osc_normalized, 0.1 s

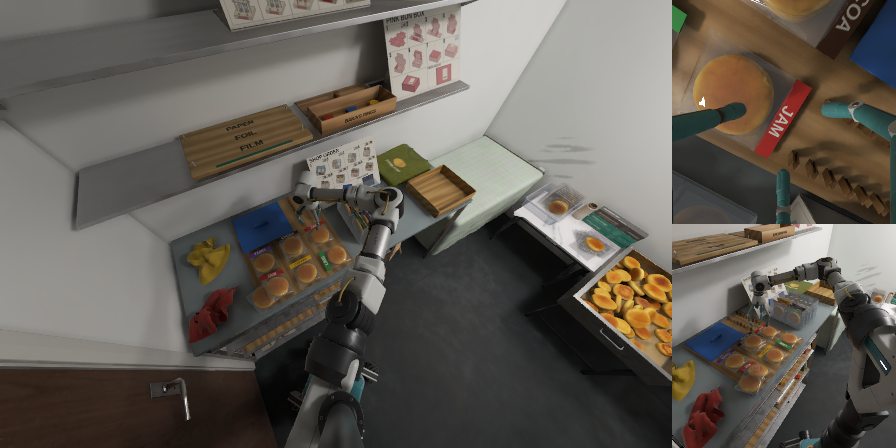R 379 -650 69, -1 1 -100, 79 -61 -1, 90, tips 0 -51 200, 44 26 200, -45 25 200. Base. Head -68 56. Camera 16 -79 1054, 21 -51 -84, -93 -37 0

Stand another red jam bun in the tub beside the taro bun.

[-0.002, 0.003, -0.024, -0.009, -0.011, -0.007, -0.03, 0.000, 0.000, 0.000, 0.000, 0.000, 0.000, 0.000, 0.000, 0.000, 0.000, 0.000, 0.000, 0.000, 0.000]
